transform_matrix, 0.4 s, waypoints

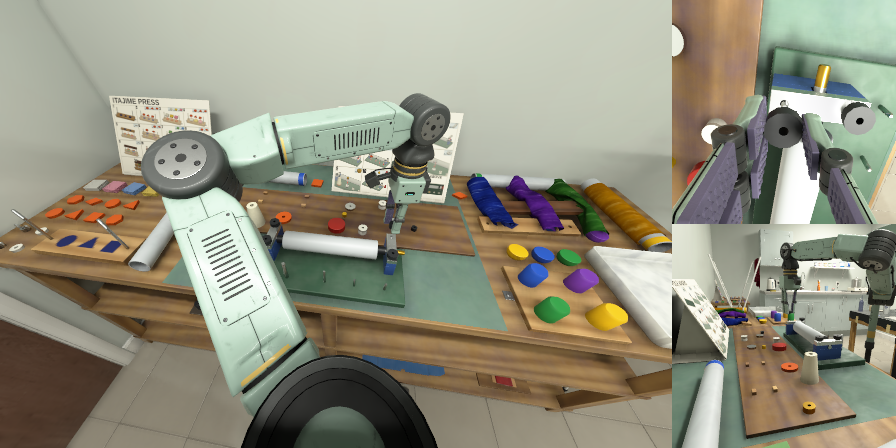R 638 -131 140, 0 0 -100, -100 -3 0, 24. Base. Head 2 45. Camera 237 3 530, 71 2 -71, 3 -100 0
matrix: 0.031 -1.000 -0.004 0.638 -1.000 -0.031 -0.001 -0.131 0.001 0.004 -1.000 0.140; gripper: 0.024
base: 0.000 0.000 0.000
head: 0.032 0.785

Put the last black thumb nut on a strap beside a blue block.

matrix: 0.105 -0.995 0.000 0.637 -0.995 -0.105 -0.001 -0.131 0.001 0.000 -1.000 0.112; gripper: 0.000
